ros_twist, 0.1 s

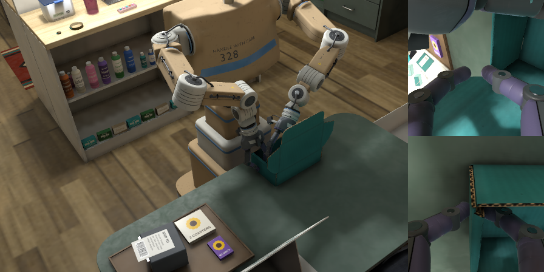R 395 -158 29, 26 7 -96, 0 100 7, 5, tips 0 -13 144, 0 9 144. L 453 -149 104, 25 -72 -65, 0 67 -74, 11, tips 0 14 146, 0 -13 146. Base. Camera 1356 -911 1196, -67 38 -64, 55 83 -9

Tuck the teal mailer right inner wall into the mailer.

right_twist: {linear: {x: 0.000, y: 0.000, z: 0.000}, angular: {x: 0.00, y: 0.00, z: 0.00}}
right_gripper: {position: 0.000}
right_thumb: {thumb_x: 0.000, thumb_y: -0.021, thumb_z: 0.010}
right_index: {index_x: 0.000, index_y: 0.031, index_z: 0.020}
left_twist: {linear: {x: 0.001, y: -0.017, z: -0.041}, angular: {x: 0.00, y: 0.00, z: 0.00}}
left_gripper: {position: 0.011}
left_thumb: {thumb_x: 0.000, thumb_y: 0.000, thumb_z: 0.000}
left_index: {index_x: 0.000, index_y: 0.000, index_z: 0.000}
cmd_vel: {linear: {x: 0.000, y: 0.000}, angular: {z: 0.00}}
